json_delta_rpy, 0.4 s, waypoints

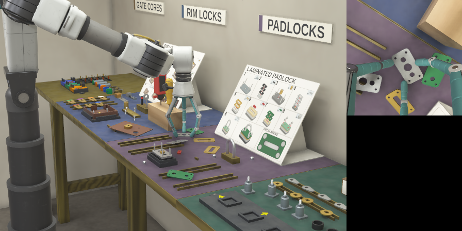R 590 74 12, 0 0 -100, 99 13 0, 52, tips 0 -32 200, 29 16 199, -28 16 200. Base. Camera -130 -1791 628, 33 91 -26, 94 -34 -1

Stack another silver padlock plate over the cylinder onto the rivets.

{"arm": {"position": {"x": -0.2, "y": -0.7, "z": -1.4}, "rotation": {"roll": -0.1, "pitch": 0.1, "yaw": 0.0}, "grip": 0.16, "thumb": {"thumb_x": 0.0, "thumb_y": 7.1, "thumb_z": -1.6}, "index": {"index_x": -9.0, "index_y": -5.0, "index_z": -2.0}, "middle": {"middle_x": 9.6, "middle_y": -5.5, "middle_z": -2.2}}, "base": {"forward": -0.1, "left": 0.0, "turn_left": 0.0}}
